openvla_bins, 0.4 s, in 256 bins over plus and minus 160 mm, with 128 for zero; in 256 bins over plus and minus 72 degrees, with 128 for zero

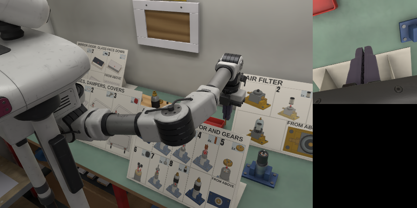R 273 47 1024, 8 83 55, 82 26 -51, 2. Base. Camera 1638, -9 -83 -55

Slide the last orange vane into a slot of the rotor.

182 156 80 128 127 127 0 128 128 128
